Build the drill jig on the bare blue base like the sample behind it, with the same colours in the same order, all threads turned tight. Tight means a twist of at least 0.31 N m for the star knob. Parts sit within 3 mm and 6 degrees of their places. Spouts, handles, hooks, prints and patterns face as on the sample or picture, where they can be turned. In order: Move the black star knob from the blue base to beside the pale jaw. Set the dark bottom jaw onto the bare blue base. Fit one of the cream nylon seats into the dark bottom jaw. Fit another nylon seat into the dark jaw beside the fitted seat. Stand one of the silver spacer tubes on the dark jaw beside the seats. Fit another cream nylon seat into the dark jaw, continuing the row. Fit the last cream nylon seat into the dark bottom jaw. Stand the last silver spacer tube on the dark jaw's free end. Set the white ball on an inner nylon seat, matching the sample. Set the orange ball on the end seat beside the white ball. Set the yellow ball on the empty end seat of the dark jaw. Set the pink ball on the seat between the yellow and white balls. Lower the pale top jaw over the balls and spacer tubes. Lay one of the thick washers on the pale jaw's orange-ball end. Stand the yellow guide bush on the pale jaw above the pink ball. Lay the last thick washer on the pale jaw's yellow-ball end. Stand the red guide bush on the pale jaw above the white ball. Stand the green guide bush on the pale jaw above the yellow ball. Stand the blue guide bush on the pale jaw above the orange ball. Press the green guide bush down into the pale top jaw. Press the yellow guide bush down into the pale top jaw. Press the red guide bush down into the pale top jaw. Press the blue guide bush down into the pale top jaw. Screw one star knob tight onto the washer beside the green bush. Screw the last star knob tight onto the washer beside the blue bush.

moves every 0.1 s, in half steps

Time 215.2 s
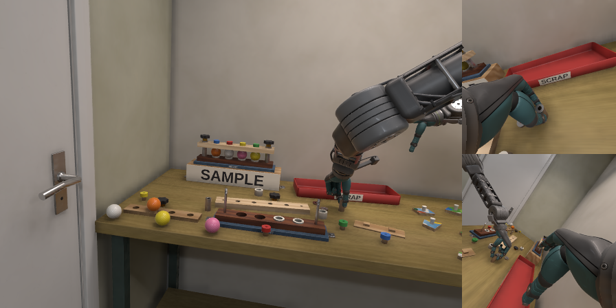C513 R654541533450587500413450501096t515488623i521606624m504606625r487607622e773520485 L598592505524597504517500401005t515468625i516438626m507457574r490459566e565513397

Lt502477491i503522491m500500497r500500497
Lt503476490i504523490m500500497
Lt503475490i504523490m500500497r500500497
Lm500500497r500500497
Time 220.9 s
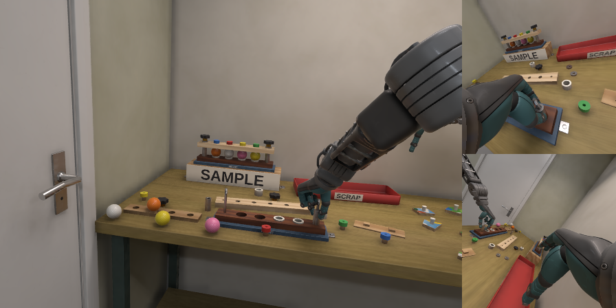C513 R654541533450587500413450501096t515488623i521606624m504606625r487607622e773520485 L563584458520597516551504414005t516467624i516438625m507456563r490457556e564496349

Lt500505500i500495500
Lt500508500i500493500m500499504r500502504
Lt499507500i499496500m500501506r500501505
Lt499504500m499500506r500501505
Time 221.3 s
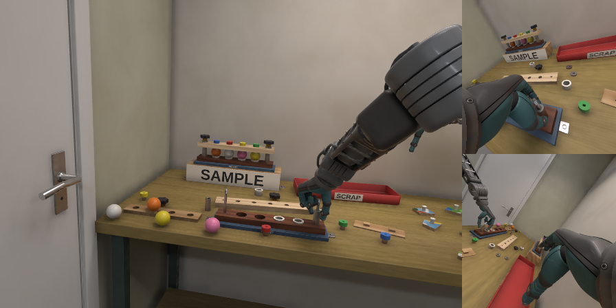C513 R654541533450587500413450501096t515488623i521606624m504606625r487607622e773520485 L563584458520597516551504414015t516473624i516432625m507455565r490459558e564496349

Lm499500506r500501506
Lm500500505r500501505
L500496500m500501504
L500478500m500500502
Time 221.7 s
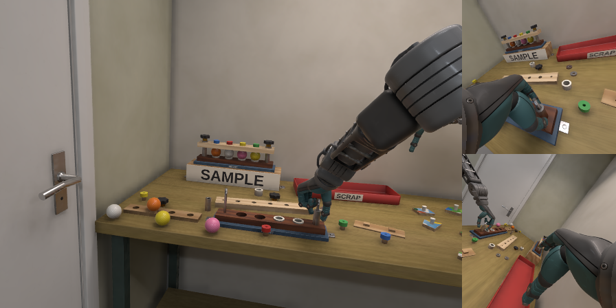C513 R654541533450587500413450501096t515488623i521606624m504606625r487607622e773520485 L563584458520597516551504414017t515476624i515431625m507456573r490460565e564496349

L500452500m500500501
L497424500m500500501
L498410501
L500416500
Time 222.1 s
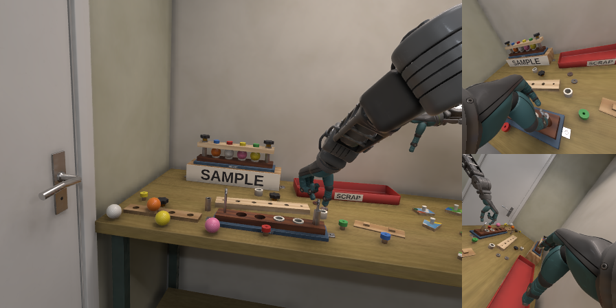C513 R654541533450587500413450501096t515488623i521606624m504606625r487607622e773520485 L563571458520597516551504414017t515476624i515431625m506457574r490460566e563489345

L500434500
L500462500
hold
hold
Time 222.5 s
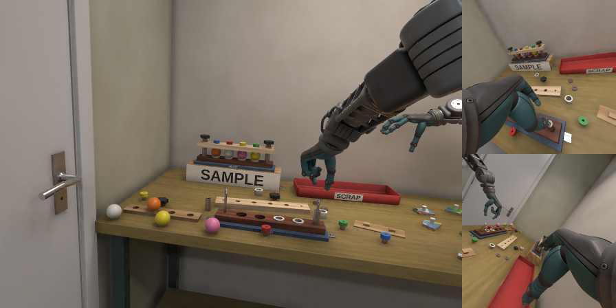C513 R654541533450587500413450501096t515488623i521606624m504606625r487607622e773520485 L563562458520597516551504414017t515476624i515431625m506457574r490460566e563486343

hold
L500500500
hold
B506504500
B516510500
B529517500
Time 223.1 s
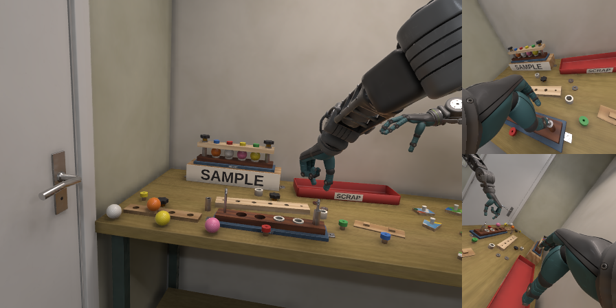C513 R652541533450587500413450501096t515488623i521606624m504606625r487607622e770520485 L561563458520597516551503414017t515476624i515431625m506457574r490460566e561486344

B540523500
B549529501
B555533501
B559534501
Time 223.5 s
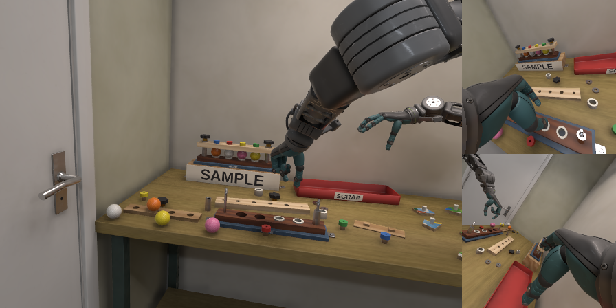C513 R630541537450587500413450501096t515488623i521606624m504606625r487607622e750520489 L540562462520597516551504414017t515476624i515431625m506457574r490460566e540486347

B559534500
B556533500
B551531500
B544526500
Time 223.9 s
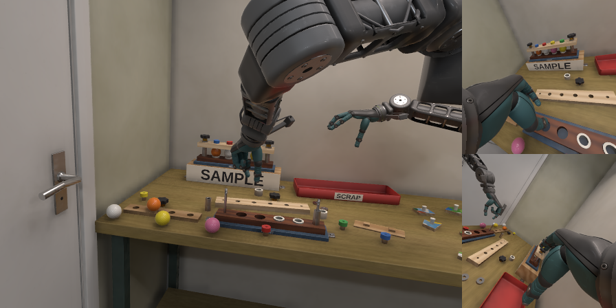C513 R607541541450587500413450501096t515488623i521606624m504606625r487607622e724520494 L516562466520597516551504414017t515476624i515431625m506457574r490460566e514486352

B535520500
B523513500
B510506500
hold
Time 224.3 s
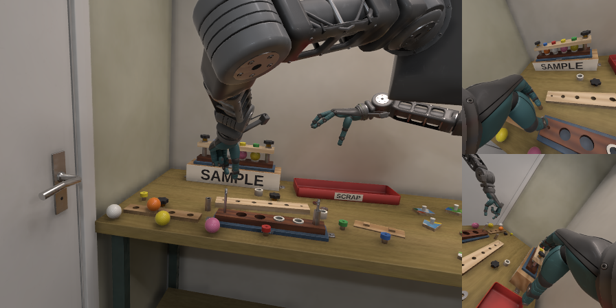C513 R592541544450587500413450501096t515488623i521606624m504606625r487607622e712520496 L501562469520597516551504414017t515476624i515431625m506457574r490460566e502486354

hold
hold
hold
hold
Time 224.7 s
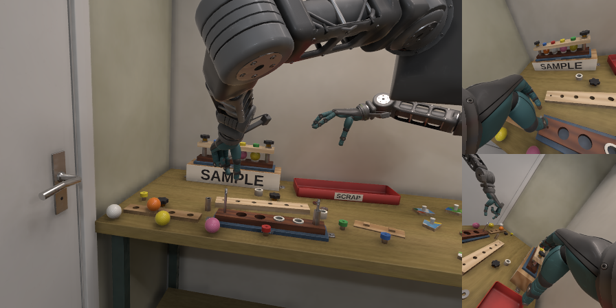C513 R593541543450587500413450501096t515488623i521606624m504606625r487607622e712520496 L502562469520597516551504414017t515476624i515431625m506457574r490460566e503486354

hold
L515488504498502501500t500507500i500493500
L536476509498506504500
L567474519499510506500
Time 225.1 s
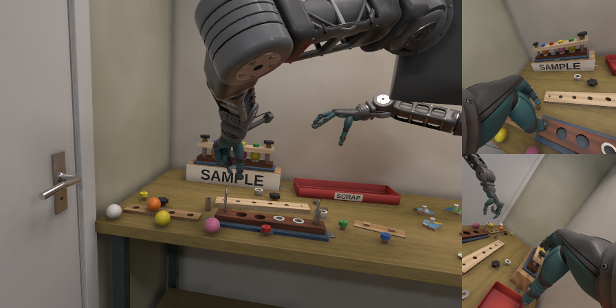C513 R593541543450587500413450501096t515488623i521606624m504606625r487607622e712520496 L505560469519597515550503413024t515481624i515426625m506457574r490460566e503486354

L591482524497510507500
L607490530496512508500
L611494529496512508500
L614498530496514508500
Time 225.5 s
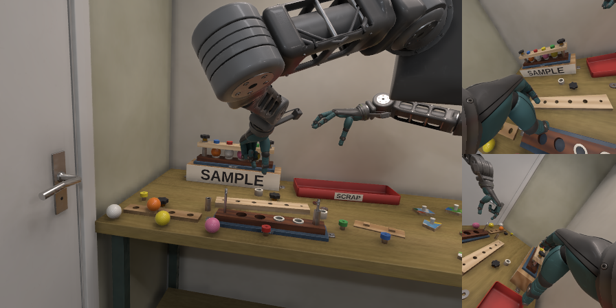C513 R593541544450587500413450501096t515488623i521606624m504606625r487607622e712520496 L525558474515598511543504410027t515483624i515424625m506457574r490460566e501493361

L613502528496514508500e494556571
L614506530496514508500
L611510529496514508500
L613516528496514508500
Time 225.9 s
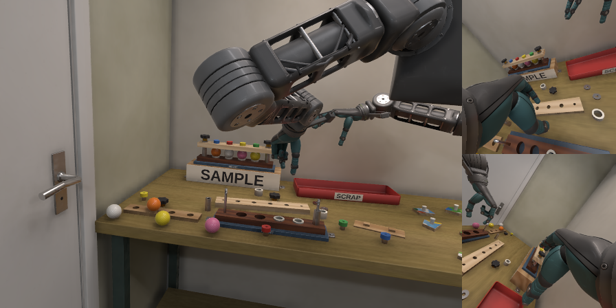C513 R593541544450587500413450501096t515488623i521606624m504606625r487607622e712520496 L547559480510599507534503406027t515483624i515424625m506457574r490460566e501505376

L610524528496514508500e527568594
L604536527496512508500e535566591
L599548526496512508500e542562583
L583560520496512508500e543554565
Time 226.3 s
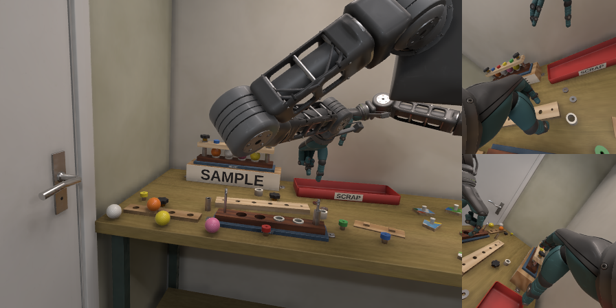C513 R593541544450587500413450501096t515488623i521606624m504606625r487607622e712520496 L568566486505600503525501403027t515483624i515424625m506457574r490460566e508519394

L562566515496512508500e540540546
L536566509497510507500e527526525
L520560503498508504500
L506546501
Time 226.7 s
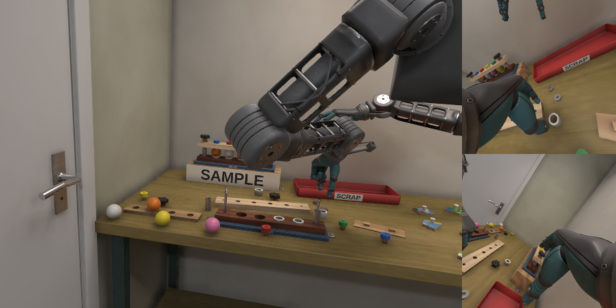C513 R593541544450587500413450501096t515488623i521606624m504606625r487607622e712520496 L577577488501600501519500402027t515483624i515424625m506457574r490460566e514525400

L502530499
L500518500
L500510500
hold
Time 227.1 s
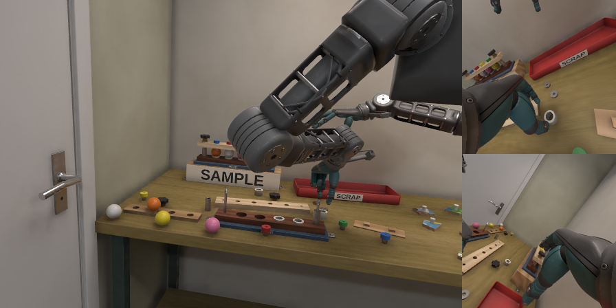C513 R593541544450587500413450501096t515488623i521606624m504606625r487607622e712520496 L577583488500600500518500402027t515483624i515424625m506457574r490460566e515526400

hold
L501518502500502500500
L501534502
L503546500
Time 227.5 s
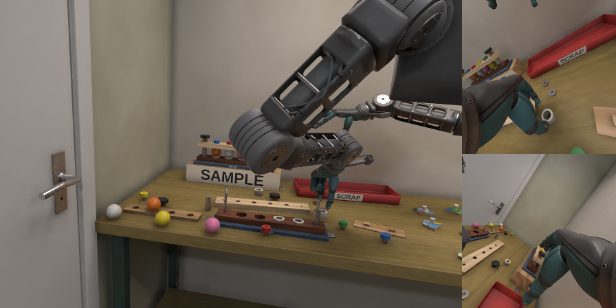C513 R593541544450587500413450501096t515488623i521606624m504606625r487607622e712520496 L577587488500600500517500401027t515483624i515424625m506457574r490460566e516527400

L502544499t500495500i500505500e508508501
L502538499
L498526501t500495500i500505500
L500514500t500496500i500505500
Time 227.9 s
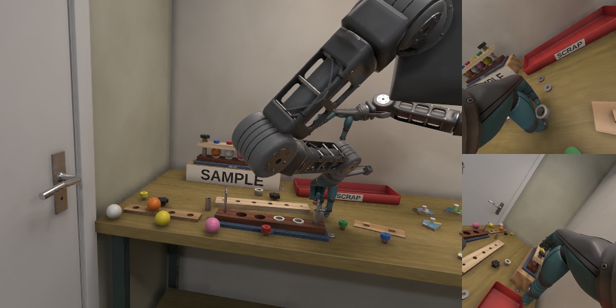C513 R593541544450587500413450501096t515488623i521606624m504606625r487607622e712520496 L577594488500600500517500401020t515478624i515429625m506457574r490460566e517528400

L500506500i500505500
L500502500t500497500i500505500
Lt500497500i500505500
Li501504499
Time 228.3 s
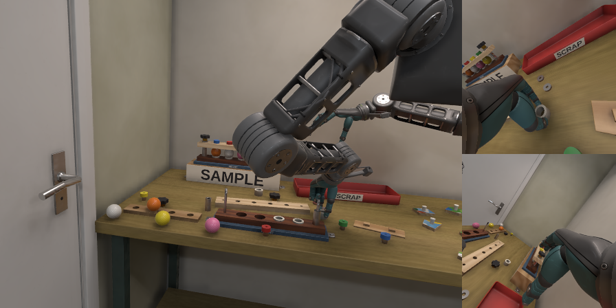C513 R593541544450587500413450501096t515488623i521606624m504606625r487607622e712520496 L577595488500600500517500401016t515476624i515433626m506457574r490460566e518528400

Lt501487497i502513496m500500498r500500498
L500502500t502478493i503521492m500500497r500500497
Lt502475492i503523492m500500497
Lt502475492i504523492m500500497r500500497
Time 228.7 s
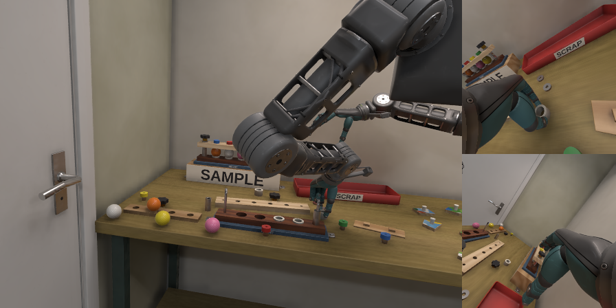C513 R593541544450587500413450501096t515488623i521606624m504606625r487607622e712520496 L577595488500600500517500401013t515474624i515435625m507457571r490460563e518529400

Lm500500497r500500497
Li504524491m500500497
L499488498m500500497r500499497
L496468498
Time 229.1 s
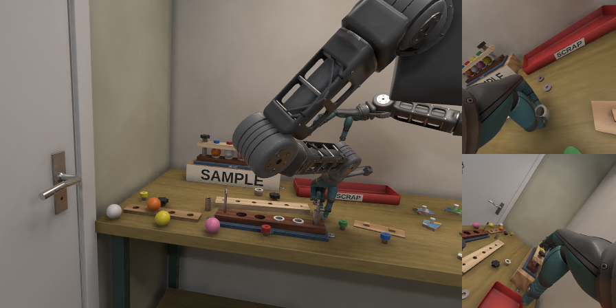C513 R593541544450587500413450501096t515488623i521606624m504606625r487607622e712520496 L577594488500600500517500401013t515474624i515435625m507456567r490459559e517528400

L480448492t503475492m500500497r500499497
L453440482
L425446470m500500497r500499498e448446454
L407458463498500501500e445436439
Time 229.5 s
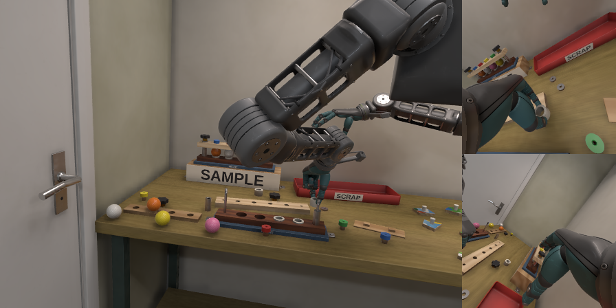C513 R593541543450587500413450501096t515488623i521606624m504606625r487607622e712520496 L567583484500600500517500401013t515474624i515435625m507456564r490458556e511522394

L400474458e451432427
L396484456t504475492m500499499r500499500e461430420
L394492455500498500500e470430419
L394498457e480434423
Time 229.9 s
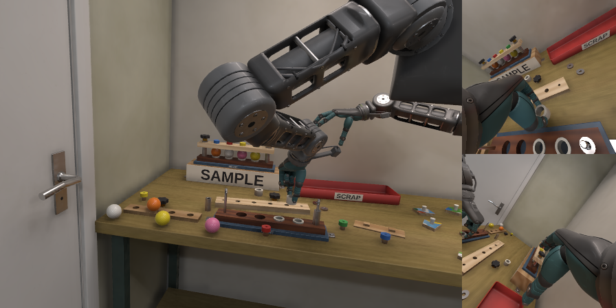C513 R593541544450587500413450501096t515488623i521606624m504606625r487607622e712520496 L546579475500600500518500402014t515474624i515435625m507456563r490457556e502508379

L400502458e486438432
L407506463e493446441
L423512467e498458455
L440520474
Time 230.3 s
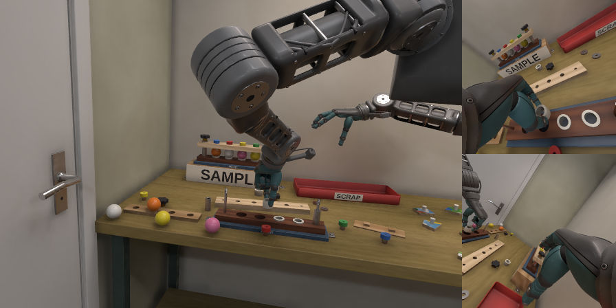C513 R593541543450587500413450501096t515488623i521606624m504606625r487607622e712520496 L530580468500600500518500402014t516474624i515435625m507455563r490457556e501497367

L461526483
L483526493
L496520498
L503512500
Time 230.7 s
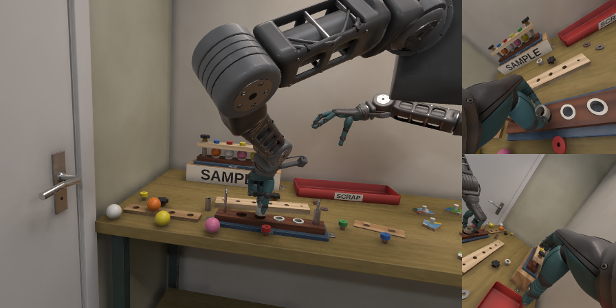C513 R593541544450587500413450501096t515488623i521606624m504606625r487607622e712520496 L525585466500600500518500402014t516474624i515435625m507455563r490457556e501497365

L500506500
hold
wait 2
L498502501
L497504500
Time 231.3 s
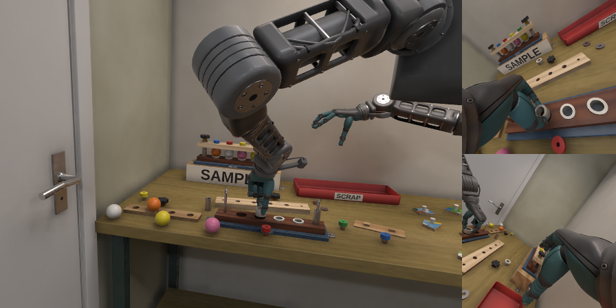C513 R593541544450587500413450501096t515488623i521606624m504606625r487607622e712520496 L525586466500600500518500402014t516474624i515435625m507455563r490457556e501497365

L497506500
L500508500
L500508500
L500508500
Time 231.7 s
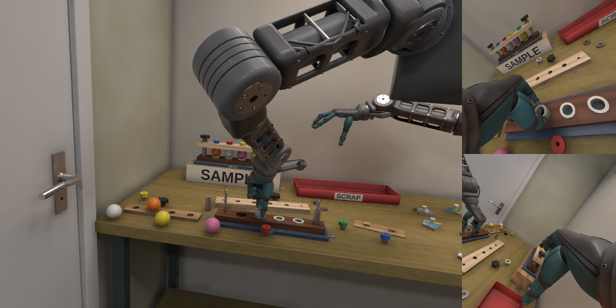C513 R593541544450587500413450501096t515488623i521606624m504606625r487607622e712520496 L525587466500600500518500402014t516474624i515435625m507455563r490457556e501498365

L500506500
hold
hold
hold
L500502500
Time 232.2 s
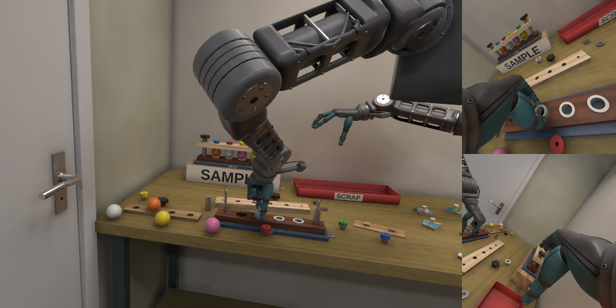C513 R593541544450587500413450501096t515488623i521606624m504606625r487607622e712520496 L525588466500600500518500402014t516474624i515435625m507455563r490457556e501498365

hold
L500504500
Lt501481494i503518494
L500502500t500493499i501506499
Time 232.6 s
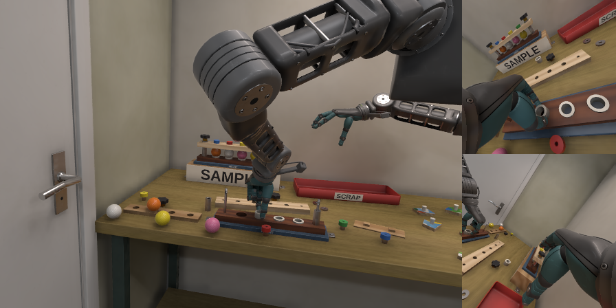C513 R593541544450587500413450501096t515488623i521606624m504606625r487607622e712520496 L525589466500600500518500402014t516474624i515435625m507455563r490457556e502498366

Lt500501500i500499500
Lt500503500i500497500
Lt501505500i500495500
Lt500507500i500492500m500501505r500502504
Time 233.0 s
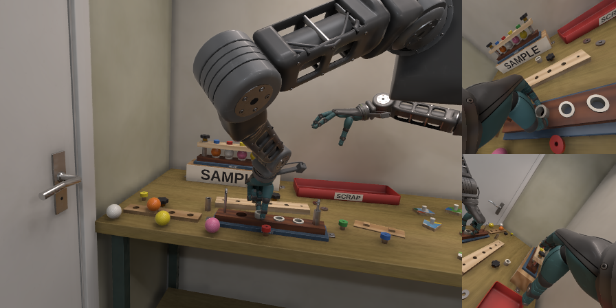C513 R593541544450587500413450501096t515488623i521606624m504606625r487607622e712520496 L525589466500600500518500402019t515477624i515431625m507455563r490457556e502499366

Lt500505500i500494500m500502507r500501505
Lt499502500m500502507r500501505
Lm499500506r500501505
Lr500501505
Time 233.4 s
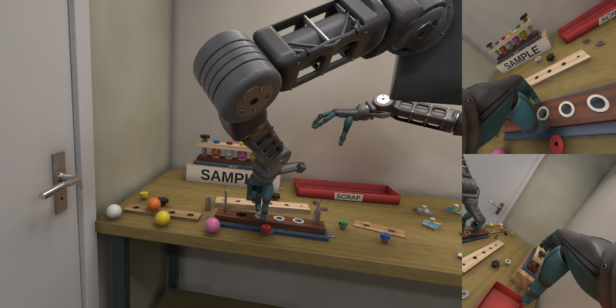C513 R593541544450587500413450501096t515488623i521606624m504606625r487607622e712520496 L525589466500600500518500402025t515482624i515425625m506458571r490459562e502499366

L500496500m500499503r500501504
L501480504
L499462513
L502452540
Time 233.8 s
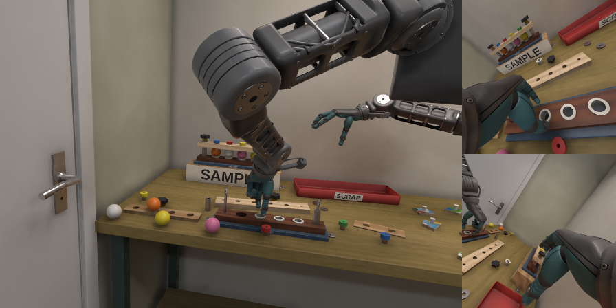C513 R593541543450587500413450501096t515488623i521606624m504606625r487607622e712519496 L525585467500600500518500402026t515482624i515425625m506457574r490460566e501497365

L505456570
L509466596e480516585
L506476606e483520598
L506486609e489522603
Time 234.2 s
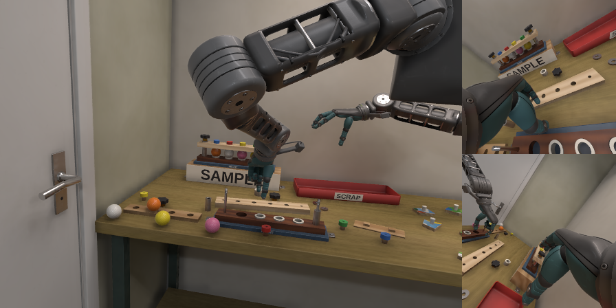C513 R593541544450587500413450501096t515488623i521606624m504606625r487607622e712520496 L526578484500600500518500402026t515482624i515425625m506457574r490460566e497499379

L507492610501500502500e497522603
L508496609
L508498609
L508500609
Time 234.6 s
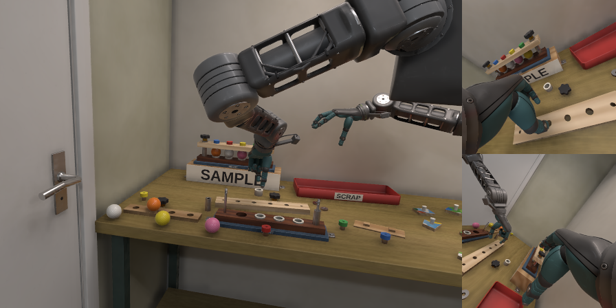C513 R593541544450587500413450501096t515488623i521606624m504606625r487607622e712520496 L527577503500600500518500402026t515482624i515425625m506457574r490460566e498504400

L507502607
L506506599e524506593
L505512587
L504516568
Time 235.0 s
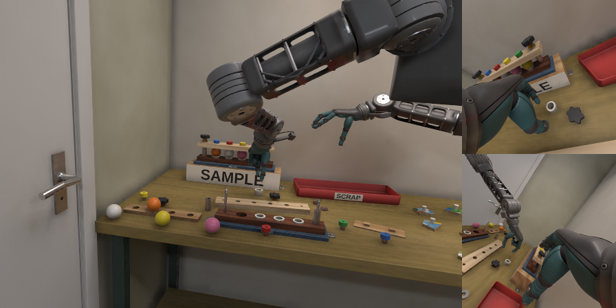C513 R593541544450587500413450501096t515488623i521606624m504606625r487607622e712520496 L529577523500600500518500402026t515482624i515425625m506457574r490460566e502505418

L505524548
L502526523
L501524509
L500516500
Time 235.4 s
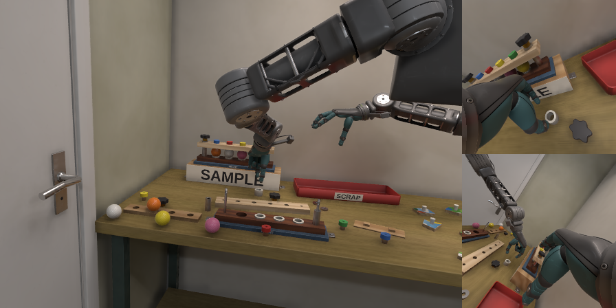C513 R593541544450587500413450501096t515488623i521606624m504606625r487607622e712520496 L530582532500600500518500402026t515482624i515425625m506457574r490460566e506508425

L500510500
hold
L500502500
hold
hold
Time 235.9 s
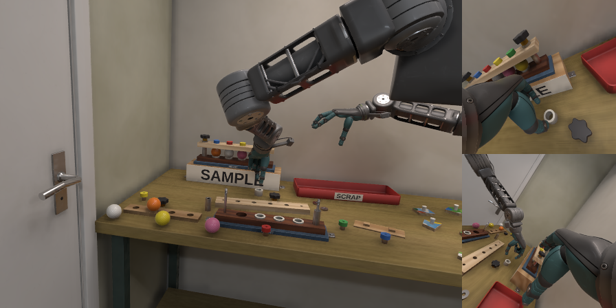C513 R593541544450587500413450501096t515488623i521606624m504606625r487607622e712520496 L530584532500600500518500402026t515482624i515425625m506457574r490460566e507508425

L502516499498500501500
L503532498
L504544499500502500500
L503542500t500495500i500505500
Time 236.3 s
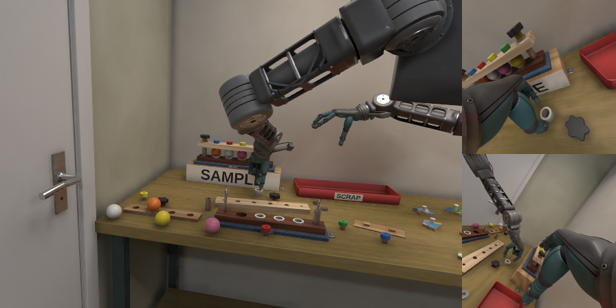C513 R593541544450587500413450501096t515488623i521606624m504606625r487607622e712520496 L530589532500600500518500402026t515482624i515425625m506457574r490460566e509511425

L500534500
L500526500t500495500i500505500
L500514500500500500500t500496500i500505500
Lt500496500i500505500
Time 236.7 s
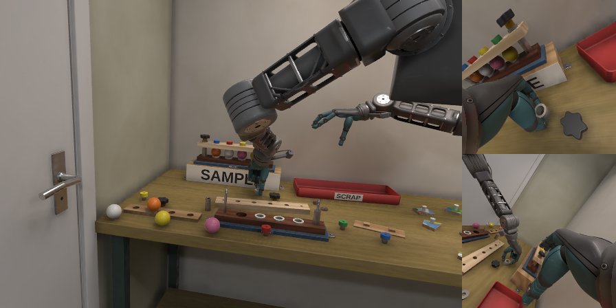C513 R593541544450587500413450501096t515488623i521606624m504606625r487607622e712520496 L530594532500600500517500401017t515476624i515431625m507457574r490460566e511513426

Lt500496500i500505500
Lt500497499i500504499
Lt501487497i502513496m500500498r500500498
L500502500t502478493i503521492m500500497r500500497
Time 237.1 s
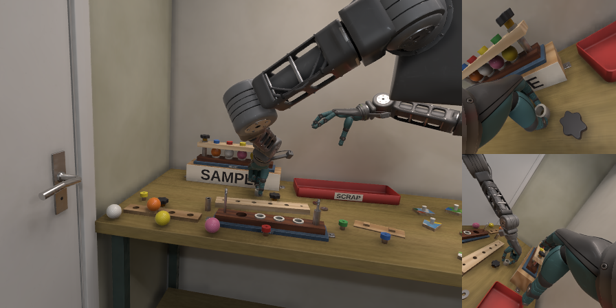C513 R593541544450587500413450501096t515488623i521606624m504606625r487607622e712520496 L530595532500600500517500401015t515475624i515433625m507457574r490460566e511513426

Lt502475492i504523492m500500497r500500497
Lt502474492i504523492m500500497r500500497
Lt502475492m500500497r500500497
Lm500500497r500500497
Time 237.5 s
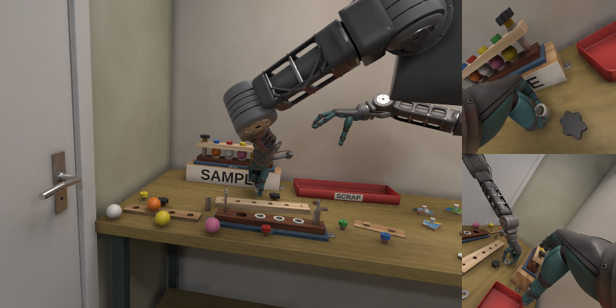C513 R593541544450587500413450501096t515488623i521606624m504606625r487607622e712520496 L530595532500600500517500401013t515473624i516434625m507456569r490460562e511513426

L500496500m500500497r500500497
L499478498e488484501
L497458492m500500497r500499497
L488444469
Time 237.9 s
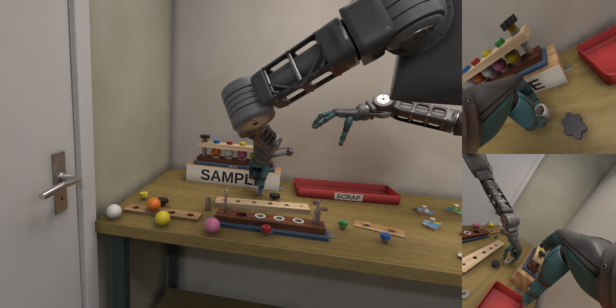C513 R593541544450587500413450501096t515488623i521606624m504606625r487607622e712520496 L530591531500600500517500401013t515473624i516434625m507456566r490459558e509511425

L482442439
L475450412499498498500t503476492m500499498r500499499
L471464400
L469478394e464472398
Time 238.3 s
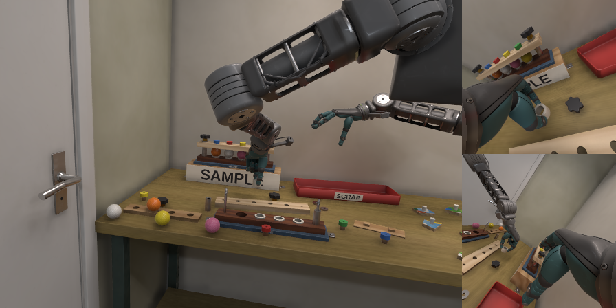C513 R593541544450587500413450501096t515488623i521606624m504606625r487607622e712520496 L526581516500600500518500402013t515473624i515434625m507456563r490458556e501506410

L468486393e472470398
L468492393e481468396
L470496391e489470395
L470500391e497468395
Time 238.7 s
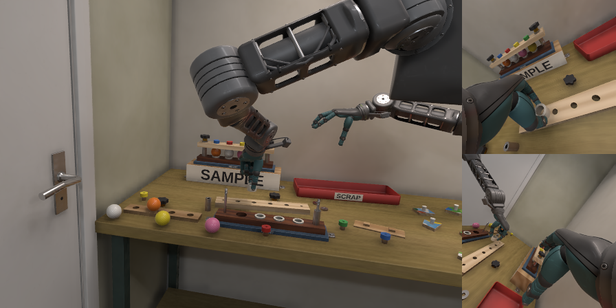C513 R593541544450587500413450501096t515488623i521606624m504606625r487607622e712519496 L519579495500600500518500402013t515473624i515434625m507455563r490458556e496500389

L469502394500500497500e502466398
L472506402500498497500e507466409
L476510414
L482516432
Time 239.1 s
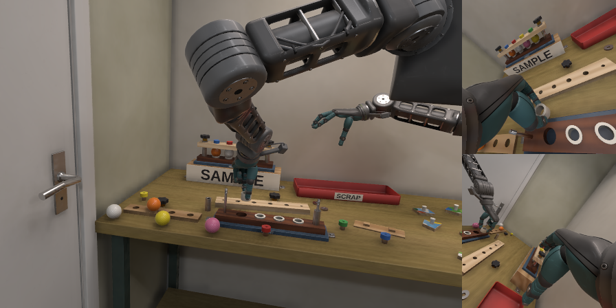C513 R593541543450587500413450501096t515488623i521606624m504606625r487607622e712520496 L514580475501600501519500402013t515473624i515434625m507455563r490458556e498494370

L484524450
L492526474
L497524490
L500516500
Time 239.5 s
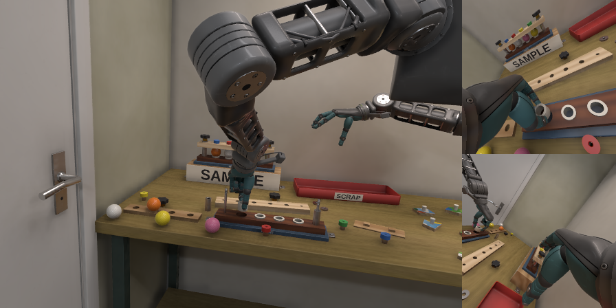C513 R593541543450587500413450501096t515488623i521606624m504606625r487607622e712520496 L512584468501600500518500402013t515473624i515434625m507455563r490458556e499493365

L500510503
hold
hold
hold
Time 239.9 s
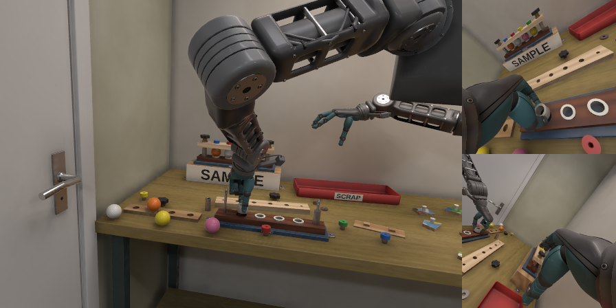C513 R593541544450587500413450501096t515488623i521606624m504606625r487607622e712520496 L512586469501600500518500402013t515473624i515434625m507455563r490458556e499494366

L496504498
L494510499
L496512498
L499510498
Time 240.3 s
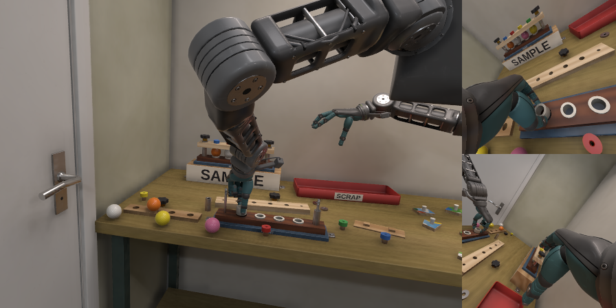C513 R593541544450587500413450501096t515488623i521606624m504606625r487607622e712520496 L511587468501600500519500402013t515473624i515434625m507455563r490458556e499495366

L500510500
L498510501
hold
hold
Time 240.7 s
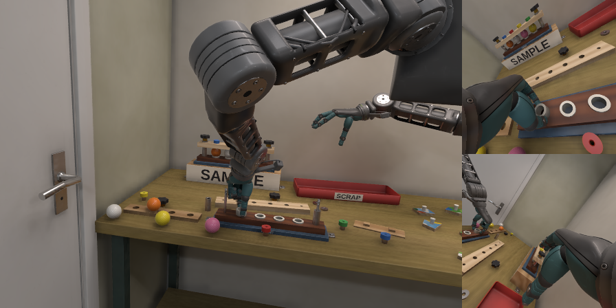C513 R593541544450587500413450501096t515488623i521606624m504606625r487607622e712520496 L511589468501600500519500402013t515473624i515434625m507455563r490458556e500495367

hold
L500502500
L500504500
L500504500
